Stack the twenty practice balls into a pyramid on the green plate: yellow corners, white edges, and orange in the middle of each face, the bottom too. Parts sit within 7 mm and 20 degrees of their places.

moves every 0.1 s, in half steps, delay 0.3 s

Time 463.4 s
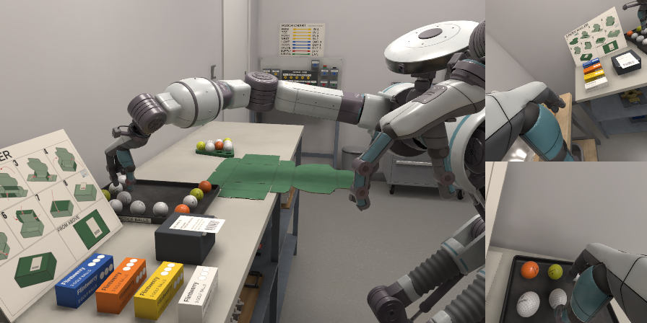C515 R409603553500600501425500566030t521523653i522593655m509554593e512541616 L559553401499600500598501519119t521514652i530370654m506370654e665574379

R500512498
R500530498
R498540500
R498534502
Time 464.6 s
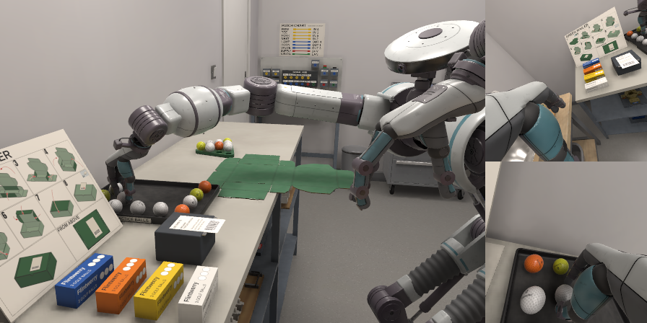C515 R408611553500600500425500566021t521529654i523586655m509554593e512545616 L559552402499600500598501519119t521514652i530370654m506370654e665575379

R507464515m500500496
R518454540500496500500t501510498i502489498m500500496
R530454569500492500500t501511498m500500496e520468586
R538460592500488500500m500500496e530470609
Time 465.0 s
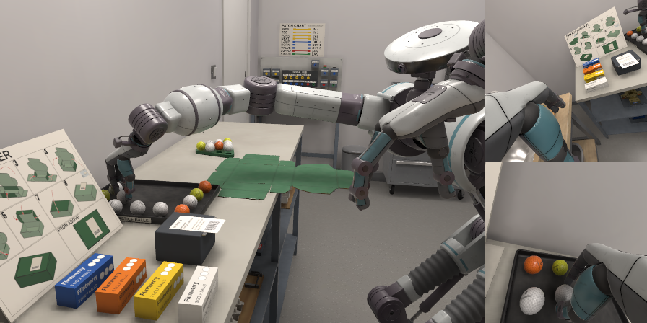C515 R408609553500600500425500566019t522530653i522585655m509553589e512545616 L559553402499600500598501519119t521514652i530370654m506370654e665575379

R543472602500484498500i501490498m500500496e541476624
R546482607500484498500
R544484607500484498500m500500496
R544488607498484498500e555502618
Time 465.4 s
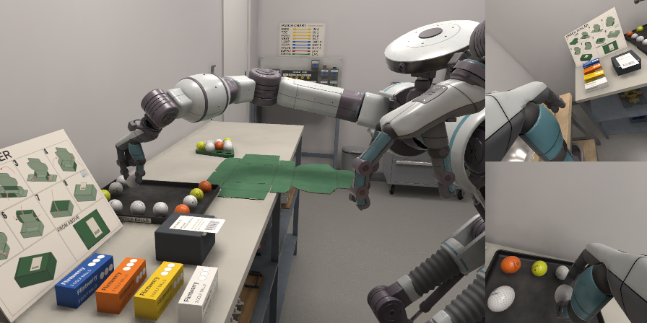C515 R415600568499600500421499561019t522530653i523585655m509554584e516539631 L559553402499600500598501519119t521514652i530370654m506370654e665575379

R546490607498484498500e560502612
R546492609500484498500m500502498e566504609
R546490607500484498500e571504603
R544494607500486498500e573510597
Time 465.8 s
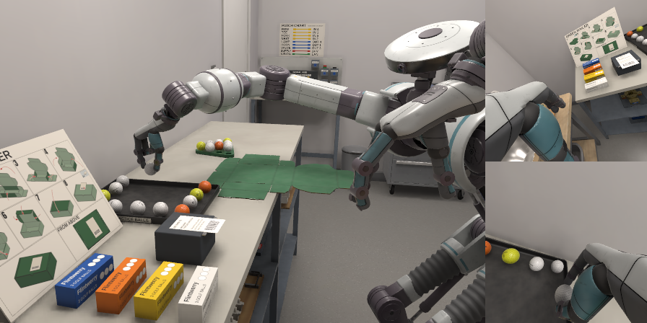C515 R424598589499600500414499551019t522530653i523585655m509554580e526538656 L559553402499600501598501519119t521514652i530370654m506370654e665575379

R544494607498486500500e576518594
R544494607498484500500e578520588
R546498609500484498500e581522582
R546498607500484498500e583526576
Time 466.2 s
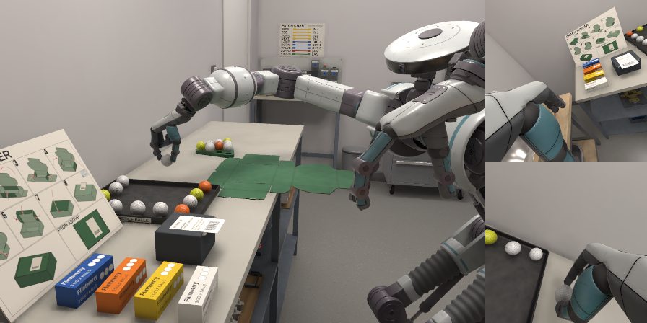C515 R433596610500600501409499542020t522530653i523585655m509556578e540539677 L559552402499600500598501519119t521514652i530370654m506370654e665575379

R544498605500484500500e588526573
R544498607500486500500e584528564
R544498607500486500500e587524558
R544500607498484498500
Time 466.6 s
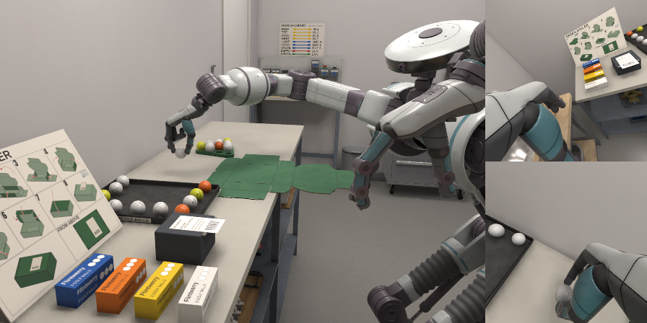C515 R442596632500600500405500531020t522530653i523585655m509556578e556543694 L559553402499600500598501519119t521514652i530370654m506370654e665575379

R544502607498484498500
R544500607500484500500
R546502607500486500500
R544502607500486500500
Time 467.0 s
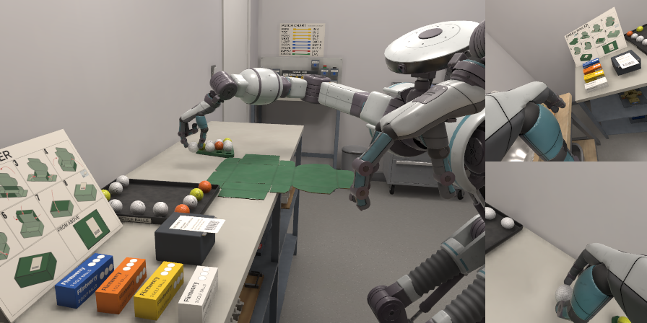C515 R451595653500600500402500521020t522530653i523585655m509556578e574549706 L560553402499600500598501519119t521514652i530370654m506370654e665575379

R544502607500484498500
R544504607500484500500
R545504603500484500500
R543504600500486500500
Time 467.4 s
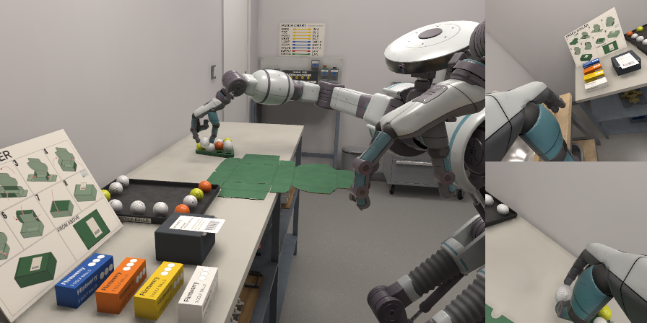C515 R460596675500600500401500510020t522530653i523585655m509556578e591556714 L560552402499600500598501519119t521514652i530370654m506370654e665575379

R536504586500486498500
R528508567500488498500
R516508542500490500500
hold
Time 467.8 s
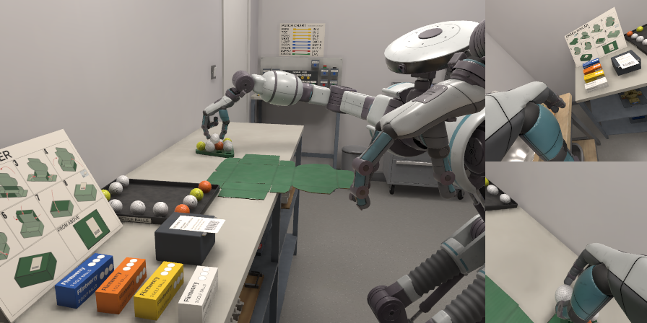C515 R469597695500600500400500499020t522530653i523585655m509556578e605561718 L560552402499600500598501519119t521514652i530370654m506370654e665575379

R502498504
hold
hold
R500524500500500498500
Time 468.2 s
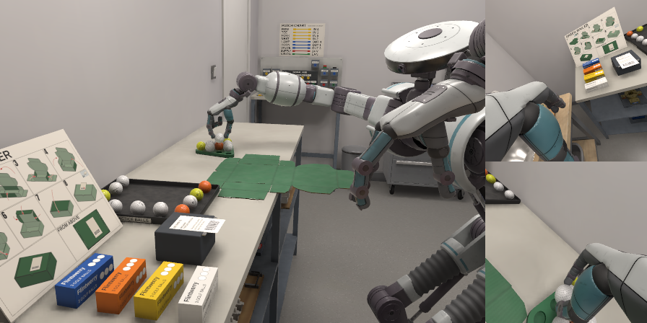C515 R473598703500600500400500493020t522530653i523585655m509556578e610563719 L559552402499600500598501519119t521514652i530370654m506370654e665575379

R500548500t501508498i501492498e504508498
R500554502t500503500i500497500e504510498
R500542502t500499500i500501500
R498526502
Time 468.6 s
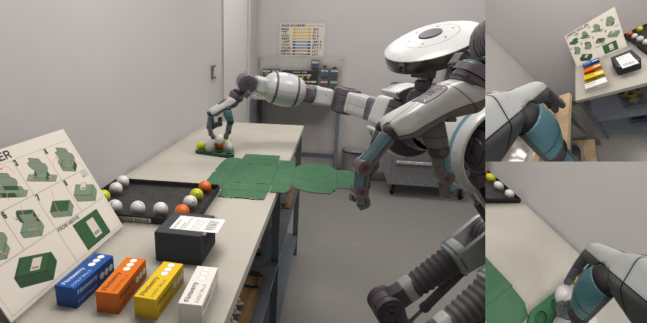C515 R473600703501600500400501494020t522530653i523585655m509556578e610563719 L560552401499600500598501519119t521514652i530370654m506370654e665575379

R502520502t500499500i500501500
R500508502t500497500i500503500m500499504
Rt500496500i499505500m500499507
Rm500500507
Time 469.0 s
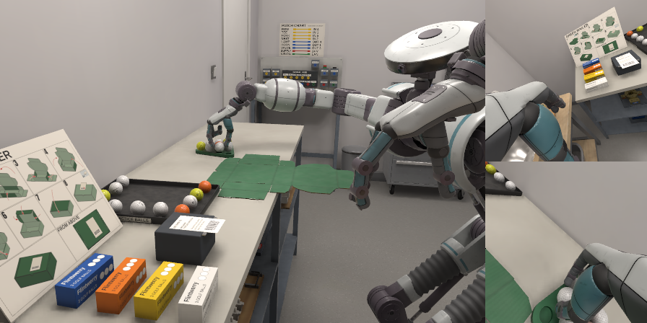C515 R472608703501600500400501494021t522529653i523586655m509556578e610564719 L559552402499600500598501519119t521514652i530370654m506370654e665575379

R500498500m500500508
R500486500m499500507
R501472494t500499500m499499506
R497462468500496500500t500498500i500502500m500500503
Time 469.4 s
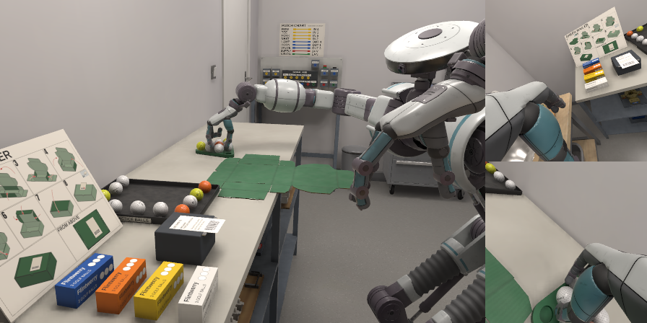C515 R472609703501600500400501494027t521526653i522591655m509555586e610564719 L559552402499600500598501519119t521514652i530370654m506370654e665575379

R496462435500494500500
R493470405500492500500t500498500
R492478391500490500500
R493486385500488500500
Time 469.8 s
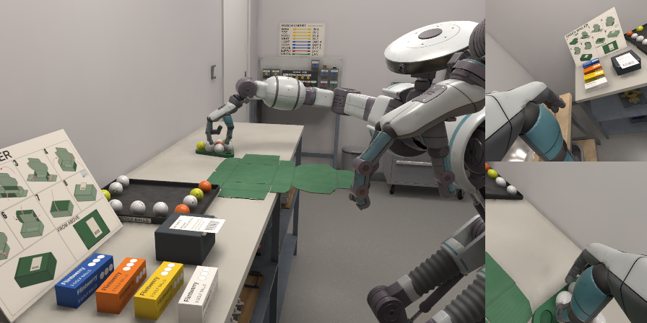C515 R472603699500600500400500492029t521524653i522592655m509554592e610564719 L560552402499600500598501519119t521514652i530370654m506370654e665575379

R493490383500488500500
R493494383498490500500
R491494383498488500500
R493498385498488500500e451480485
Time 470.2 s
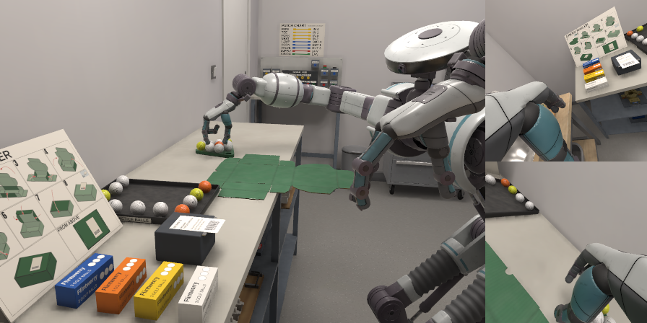C515 R471599678500600501401500485031t521523653i522593655m509554592e604561718 L559552402499600500598501519119t521514652i530370654m506370654e665575379

R493498383500488500500e447474483 Le500500500
R493498383500490500500e444474479
R493498383500488500500e438474474
R493500385498488500500
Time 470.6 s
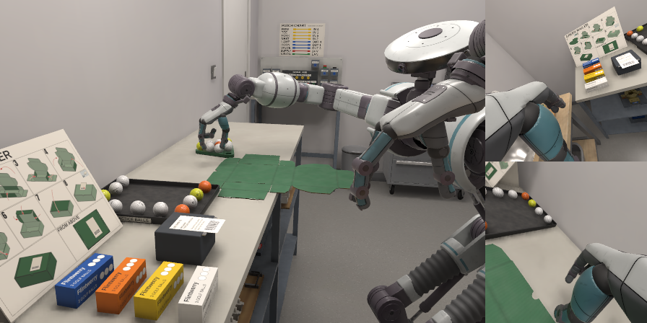C515 R469598654500600500403500478031t521523653i522593655m509554592e595558716 L559552402499600500598501519119t521514652i530370654m506370654e665574379

R493500385498488500500
R493504385498490500500
R493504383500488500500e431470461
R493504383500488500500
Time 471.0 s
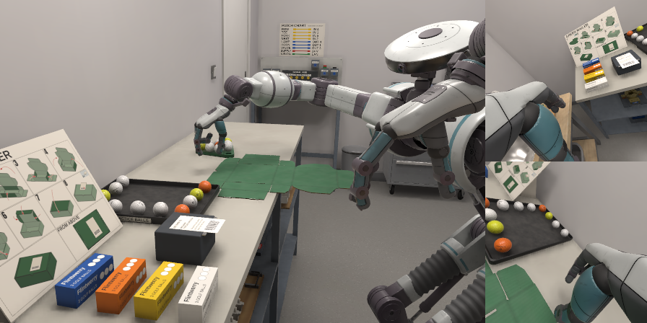C515 R467598631500600500405500470031t521523653i522593655m509554592e583553711 L559552401499600500598501519119t521514652i530370654m506370654e665574379

R493504385500488500500
R493506385498490500500
R493508385498488500500e429480445
R491508385498488500500e429478441
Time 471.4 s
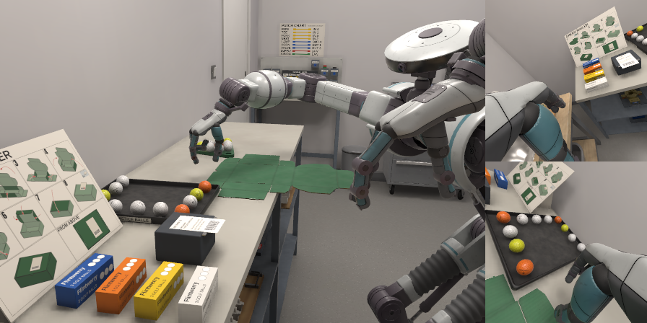C515 R466599607501600501407501463031t521523653i522593655m509554592e569547703 L559552402499600500598501519119t521514652i530370654m506370654e665574379

R493508385500488502500e430478435
R492512389498490502500e434486435
R496516397498490500500e441492440
R494514419498490500500e454496452
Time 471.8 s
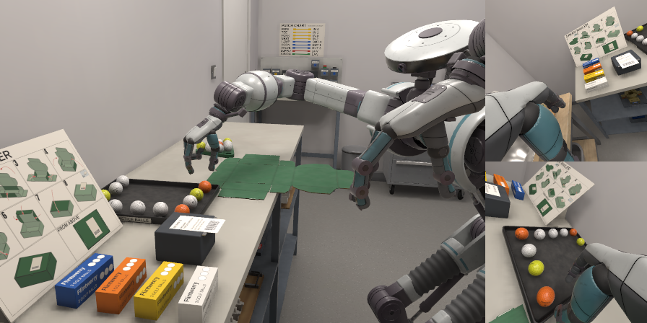C515 R464600584501600500411501455031t521523653i522593655m509554592e554543692 L559552402499600500598501519119t521514652i530370654m506370654e665574379

R497518443500490500500e467498463
R499512470
hold
hold
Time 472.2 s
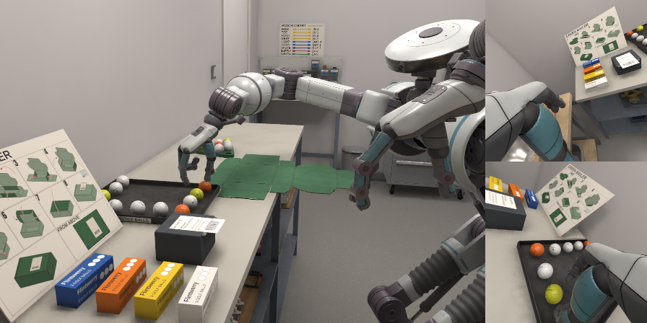C515 R462603565501600500414501449031t521523653i522593655m509554592e542541680 L559553401499600500598501519119t521514652i530370654m506370654e665574379

hold
hold
R500526502500500502500
R500548504498500502500t500502500i500498500
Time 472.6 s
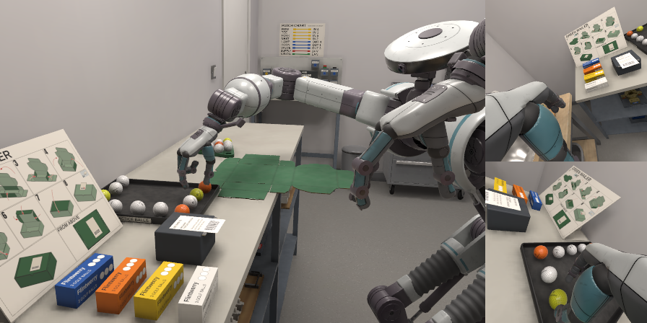C515 R462604562501600500415501448031t521523653i522593655m509554592e539541677 L560552402499600500598501519119t521514652i530370654m506370654e665575379

R502550504t500506500i500494500
R500528502t500509500i501491500
R500512500t500510500i501494500
Rt500499500i500498500
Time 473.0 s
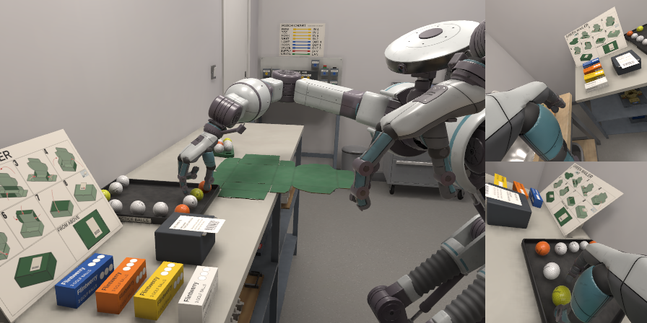C515 R462610562500600500415500448029t521524653i522592655m509554592e539543678 L560553401499600500598501519119t521514652i530370654m506370654e665575379

Rt501502499i501495499
R500502500t501506498i501491498m500500496
R500488502t501510498i501489498
R502472504t501510498m500500496e506482503
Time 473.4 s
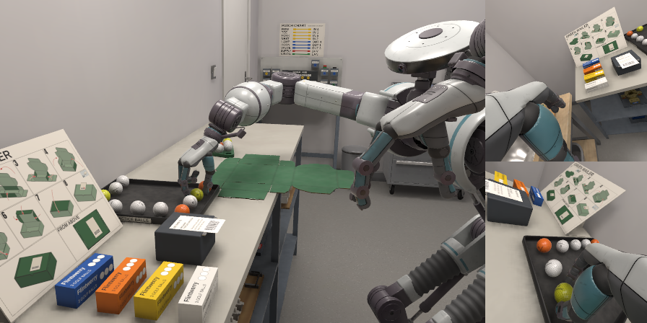C515 R463612563500600499415499448023t521528654i522588655m509554592e539545678 L560552401499600500598501519119t521514652i530370654m506370654e665575379

R504448520t501511498i502489498m500500496
R506434543m500500496
R509434573m500500496
R513448596500502500500m500500496e564494562
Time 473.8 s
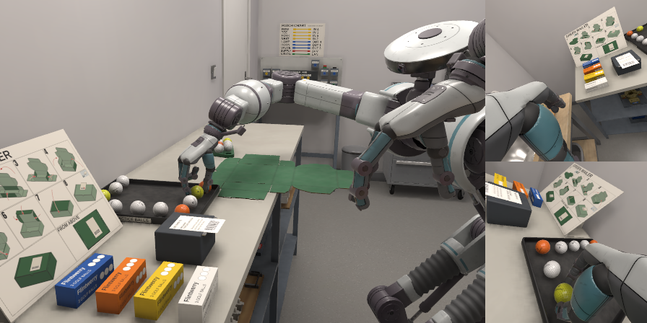C515 R463609563500600499415499448021t521529653i522586655m509555588e540544678 L559553402499600500598501519119t521514652i530370654m506370654e665575379

R516466612
R517474614i501490498m500500496
R517482616
R515488616e577518557
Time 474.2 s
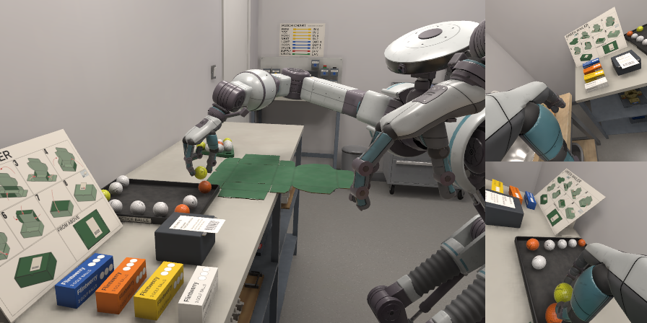C515 R465597579499600499414499448021t521529653i523586655m509555583e549541687 L559553402499600500598501519119t521514652i530370654m506370654e665575379

R515492618m500501498
R515494616502502500500
R517500618
R515498616
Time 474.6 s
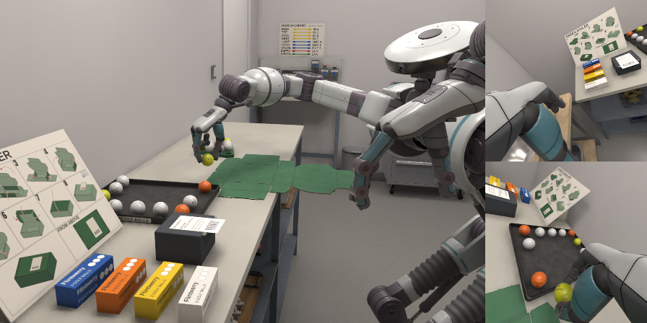C515 R468594602499600499414499448021t521529653i523586655m509555580e565546701 L559552402499600500598501519119t521514652i530370654m506370654e665575379

R515502618500502498500
R515502616
R517506616
R517504616
